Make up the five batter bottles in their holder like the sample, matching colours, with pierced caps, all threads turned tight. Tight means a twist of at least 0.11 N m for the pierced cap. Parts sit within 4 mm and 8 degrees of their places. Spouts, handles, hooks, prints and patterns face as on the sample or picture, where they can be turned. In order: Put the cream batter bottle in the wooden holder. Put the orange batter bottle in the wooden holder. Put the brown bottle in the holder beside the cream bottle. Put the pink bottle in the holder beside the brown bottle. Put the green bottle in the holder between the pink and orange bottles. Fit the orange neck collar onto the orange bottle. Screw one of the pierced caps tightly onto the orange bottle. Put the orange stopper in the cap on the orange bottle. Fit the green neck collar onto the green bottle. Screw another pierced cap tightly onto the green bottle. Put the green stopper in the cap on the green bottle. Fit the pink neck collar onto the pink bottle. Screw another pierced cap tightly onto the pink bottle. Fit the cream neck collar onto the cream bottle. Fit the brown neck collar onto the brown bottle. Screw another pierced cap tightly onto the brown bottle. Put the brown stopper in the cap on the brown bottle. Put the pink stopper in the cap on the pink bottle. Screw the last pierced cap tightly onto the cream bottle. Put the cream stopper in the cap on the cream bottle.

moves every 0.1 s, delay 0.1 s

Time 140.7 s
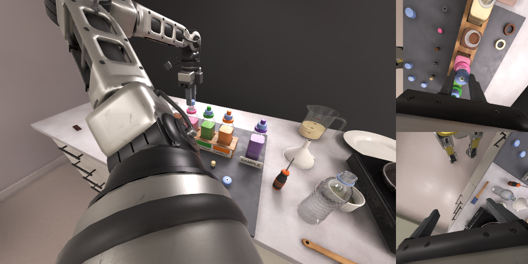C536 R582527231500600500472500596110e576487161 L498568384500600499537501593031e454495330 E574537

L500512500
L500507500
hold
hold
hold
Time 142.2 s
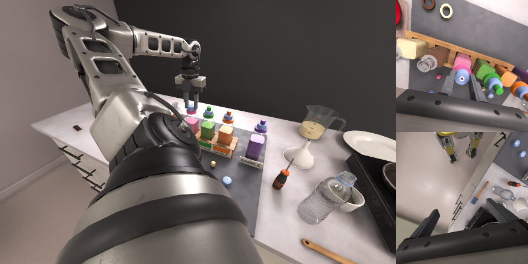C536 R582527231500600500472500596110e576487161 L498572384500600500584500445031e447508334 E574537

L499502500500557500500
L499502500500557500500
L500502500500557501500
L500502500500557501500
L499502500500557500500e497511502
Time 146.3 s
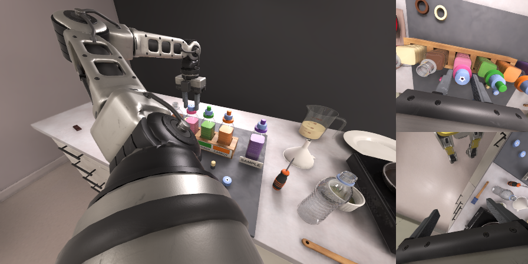C536 R582527231500600500472500596110e576487161 L498572384500600499596500472043e448506334 E574537

L500500500500445500500e505490498
L500499500500445500500
L500500500500444500500
L500500500500444501500
L500500500500444501500e508487497
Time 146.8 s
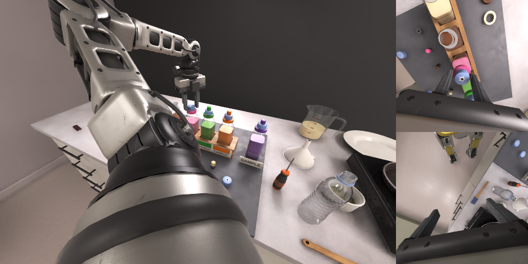C536 R582527231500600500472500596110e576487161 L498572384500600500573500568043e452499332 E574537

L500500500500444500500
L500500500500444500500
L500500500500454500500
L500499500500470500500
L500500500500485500500
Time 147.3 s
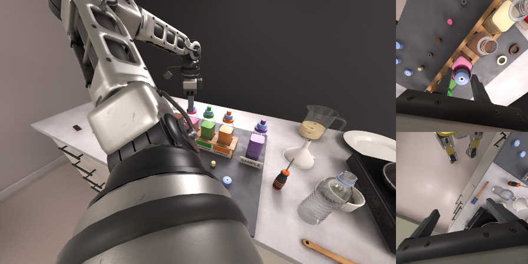C536 R582527231500600500472500596110e576487161 L498572384500600500489500599043e457493330 E574537

hold
L500500500
L500500500500500500500
hold
L500500500
L500500500500500500483
hold
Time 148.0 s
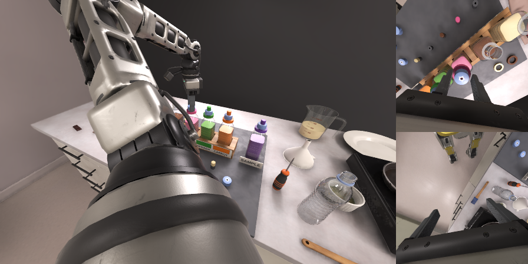C536 R582527231500600500472500596110e576487161 L498572384500600500480500598032e458492330 E574537

hold
hold
L500500500500513500500
L500500500500535500500e489512503
L500500499500550500500
L500500499500555500500
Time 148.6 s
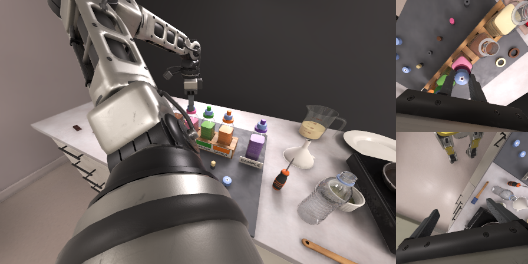C536 R582527231500600500472500596110e576487161 L498573384500600500514500599032e454496331 E574537

L500500499499556500500
L500500500499556500500
L500500500500556500500e491516504
L500500500500556500500
L500500499500556500500
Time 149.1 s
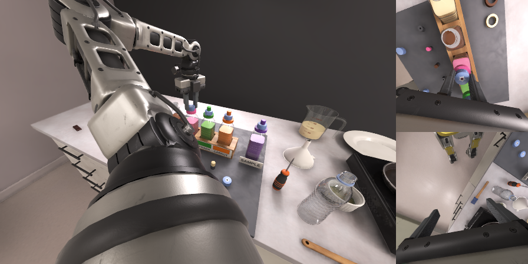C536 R582527231500600500472500596110e576487161 L498573384500600500592500539032e449504333 E574537

L500500500500556500500
L501500500499556500500
L500500500499556500500e495514503
L500500500500556500500
L500500499500556500500
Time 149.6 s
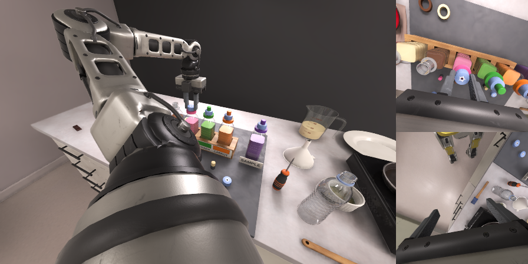C536 R582527231500600500472500596110e576487161 L498573384500600500580500440032e447510334 E574537

L500500499500555500500
L500500500500555500500
L500500500499556500500
L500500500499556500500e498511503
L500500500500556500500
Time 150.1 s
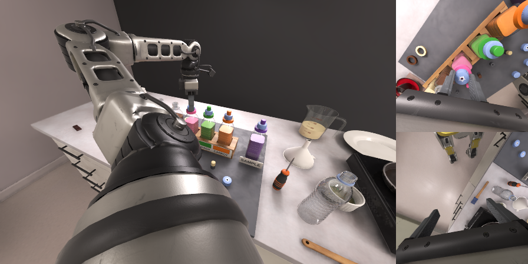C536 R582527231500600500472500596110e576487161 L498573384499600500489500401032e445515335 E574537

L500500499500557500500
L501500500500557500500
L501500500499557500500
L500500500500557500500e498510502
L500500500500557500500
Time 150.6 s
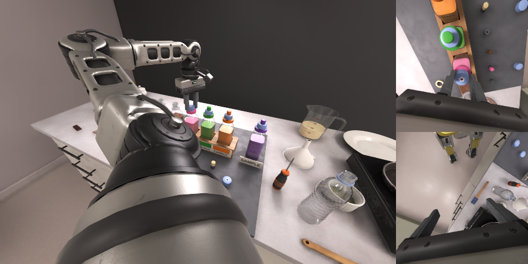C536 R582527231500600500472500596110e576487161 L498573384500600500409500458032e444519336 E574537

L500500500500557500504
L501500500500557500500
L501500500500545500500
L501500500500522500500
L501500500500507500500
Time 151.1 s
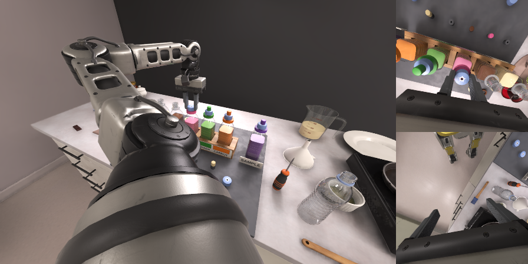C536 R582527231500600500472500596110e576487161 L498573384500600500411500546032e444521336 E574537

hold
hold
L501500500500501500518
hold
hold
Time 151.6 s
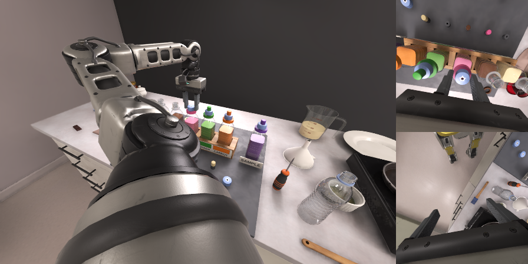C536 R582527231500600500472500596110e576487161 L498573384500600500412500548050e444521336 E574537

hold
hold
L499495500
L499489500
L500480500
L500473500e502501502
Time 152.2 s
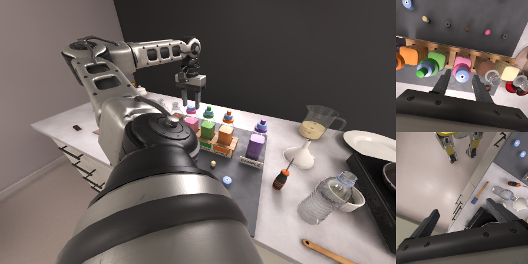C536 R582527231500600500472500596110e576487161 L498568384500600501412500548050e444520336 E574537

L500474500
L500480500
L500490500
L500497500
hold
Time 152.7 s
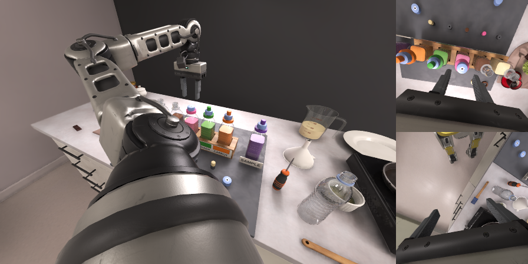C536 R582527231500600500472500596110e576487161 L498560384500600500412500548050e445520337 E574537

hold
B500500498
B500500490
B500500480
L501500500 B500500469
B500500459
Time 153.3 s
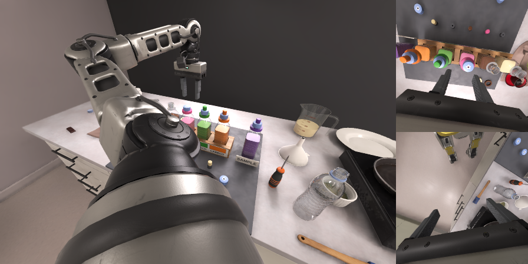C536 R582527231500600500472500596110e576487161 L498560384500600500412500548050e446520337 E574537

R500500499 L501500500 B500500449
L501500499 B500500441
B500500434
L501500500 B500500429
B500500424
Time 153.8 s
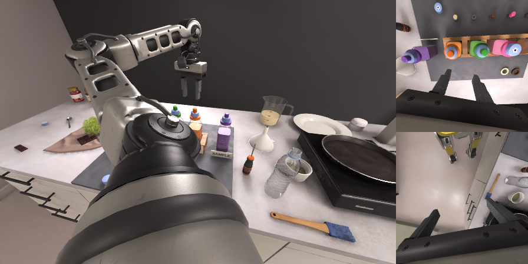C536 R582527231500600500472500596110e576487160 L499560384500600500412500548050e446520337 E574537

B500500421
B500500420
R500500499 B500500421
B500500423
R500500500 B500500426
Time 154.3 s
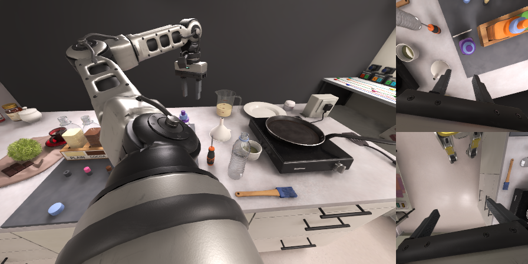C536 R582527231500600500472500596110e576487160 L499560384500600500412500548050e446520338 E574537

B500500430
B500500436
B500500444
B500500452
L499500500 B500500461
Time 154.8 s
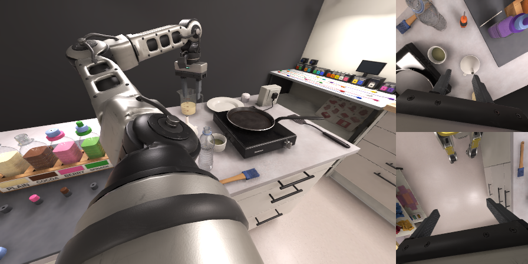C536 R582527231500600500472500596110e576487160 L499560384500600500412499548050e446520338 E574537

R500500501 B500500472
B500500483
L498500500
B494500504
B484500514
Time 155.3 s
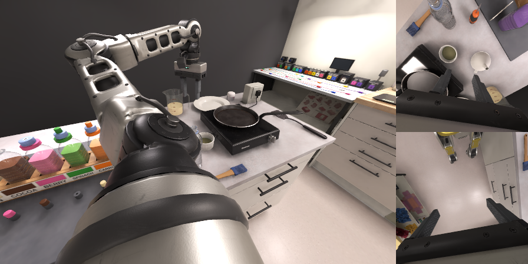C536 R582527231500600500472500596110e576487160 L498560384499600500412499548050e445520337 E574537

B471499524
R496499500 B460499533
R497499500 L497499500 B451498541
B444498547
B439497552
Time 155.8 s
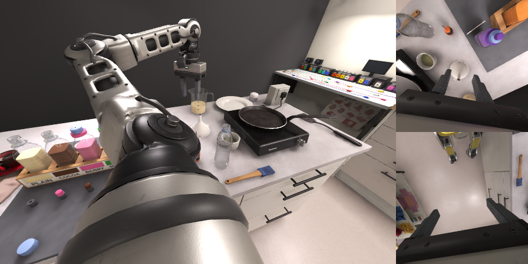C536 R582527231500600500472500596110e576487161 L498560384500600500412499548050e445520337 E574537

R499499500 B436497554
L499500499 B435497555
B436497555
B439497552
B444497547
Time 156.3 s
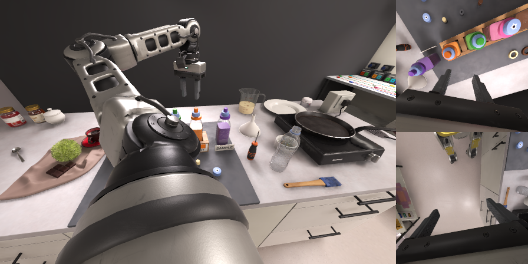C536 R582527231500600500472500596110e577487161 L498560384500600500412500548050e445520337 E574537

B452498540
B462498533
R502501500 B472499524
L503500500 B483500515
R502501499 L503500500
